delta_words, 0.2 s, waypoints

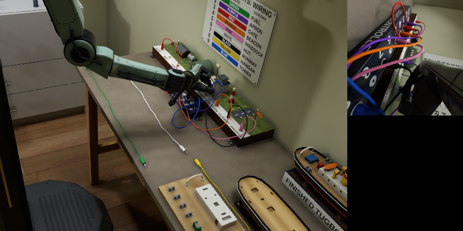R 250 838 1318, 87 45 17, -15 -8 99, 0, tips 22 44 127, 25 67 130, 8 54 76, -13 51 67. Base. Camera 916, 6 60 79, 99 -10 0

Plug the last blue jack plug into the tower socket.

R down 6 away 1 tipaway 0 open 1t503515492i503485491m500500500r500500500 B500500500
